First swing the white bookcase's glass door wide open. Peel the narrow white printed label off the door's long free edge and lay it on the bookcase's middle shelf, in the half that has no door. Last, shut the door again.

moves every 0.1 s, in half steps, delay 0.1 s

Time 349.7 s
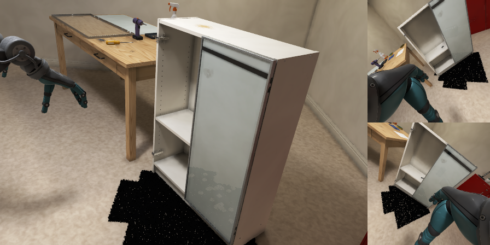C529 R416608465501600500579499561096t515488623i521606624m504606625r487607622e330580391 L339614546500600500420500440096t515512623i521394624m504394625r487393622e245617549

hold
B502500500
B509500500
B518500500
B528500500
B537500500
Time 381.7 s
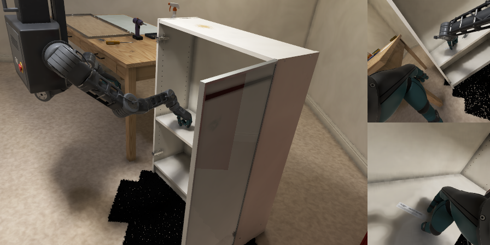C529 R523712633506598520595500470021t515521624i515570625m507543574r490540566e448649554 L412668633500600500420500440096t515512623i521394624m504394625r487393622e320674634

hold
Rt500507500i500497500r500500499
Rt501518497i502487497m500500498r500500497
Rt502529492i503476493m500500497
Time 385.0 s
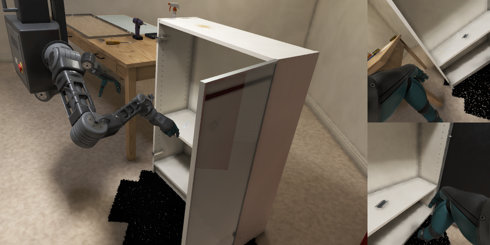C529 R502680552528588539586495450041t515508625i515585626m506543574r490540566e431629463 L412668633500600500420500440096t515512623i521394624m504394625r487393622e320674634

R476486404509510495500e373506452
R474486393507512493500e357506458
R476482386509512492500e337518480
R476480383510512490500e320532507
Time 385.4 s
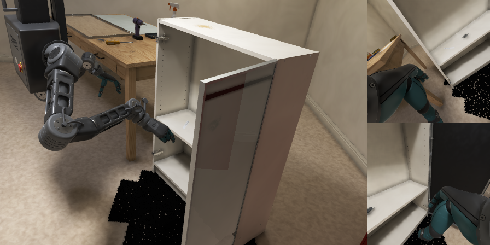C529 R498677536533584542583495445041t515508625i515585626m506543574r490540566e411629456 L412669633500600500420500440096t515512623i521394624m504394625r487393622e320674634

R473480383510512490500e321532528
R470480386510512490500e340522543
R471480384512512492500e361514551
R473480383512512492500e382508553
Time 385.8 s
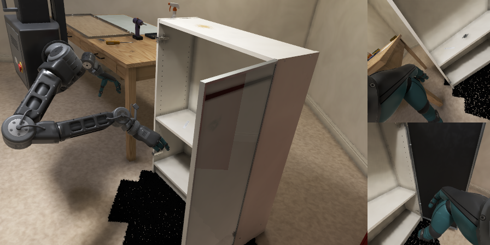C529 R493673513542578546578495438041t515508625i515585626m506543574r490540566e377634459 L411668633500600500420500440096t515512623i521394624m504394625r487393622e320674634

R473480383512512492500e405504551
R473480386512512492500e425494540
R474480390512512492500e441488531
R482484390510510490500e461492523
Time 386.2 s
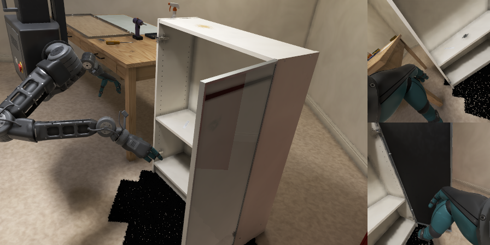C529 R488668489549572549573496431041t515508625i515585626m506543574r490540566e357634468 L412668633500600500420500440096t515512623i521394624m504394625r487393622e320674634

R495486389510510490500e484508518
R515492390510510493500e511528512
R533496392510508493500e539546507
R547500395509508495500e557540493
